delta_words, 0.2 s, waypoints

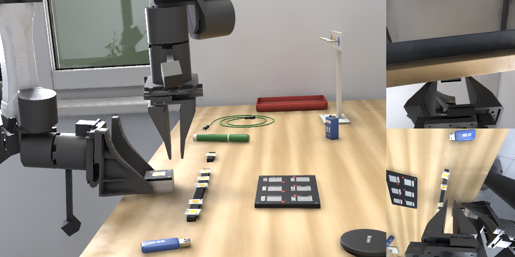R -36 178 688, 0 99 10, -100 0 1, 14. L -89 251 775, 99 11 -3, 3 -1 100, 64. Camera 262, -1 21 98, 100 7 0

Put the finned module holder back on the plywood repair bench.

R right 19 up 20 near 79 tipnear 1 ccw 1 tipright 1 open 61 L right 2 up 4 tipleft 10 close 1
